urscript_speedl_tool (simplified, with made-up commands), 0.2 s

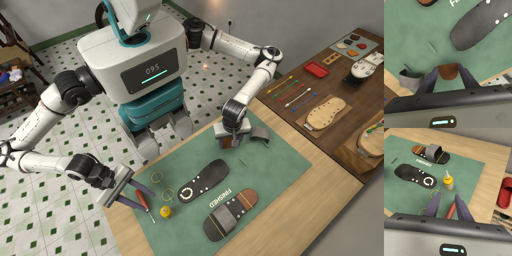R -195 690 127, 57 79 -23, -55 17 -82, 44. L 129 716 363, 7 100 6, -99 8 -13, 64. Base. Camera 781, -4 85 53, 100 5 0

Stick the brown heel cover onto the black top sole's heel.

right: speedl(in_tool([-0.109, 0.029, -0.022, -0.62, -0.67, 0.53]), a=5)
right: rq_move(167)
left: speedl(in_tool([0.107, 0.087, -0.017, -0.21, 0.07, -1.12]), a=5)
left: rq_move(140)
set_base([0.000, 0.000, 0.00])
